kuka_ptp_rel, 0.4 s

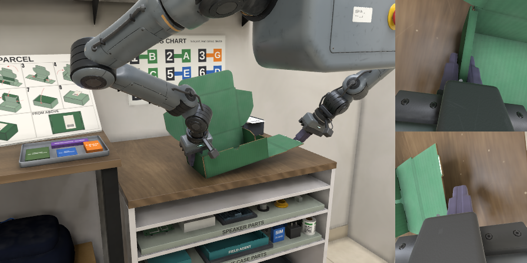R joints 53 82 -104 116 -3 -15 113, 404 -344 54, 55 30 -78, -10 -90 -42, 0. L joints 62 33 -104 104 -30 -50 130, 473 63 35, 52 -19 -83, -11 -98 16, 13. Torso joints 541. Base. Camera -471 575 414, 84 -47 -25, -49 -87 -1

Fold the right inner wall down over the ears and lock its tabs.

R: PTP_REL {A1 3.30, A2 3.60, A3 4.30, A4 7.82, A5 -6.69, A6 -1.61, A7 5.16}
L: PTP_REL {A1 -0.11, A2 -2.24, A3 0.95, A4 -1.00, A5 -5.14, A6 -2.73, A7 2.47}
L: GRIP(0.0)
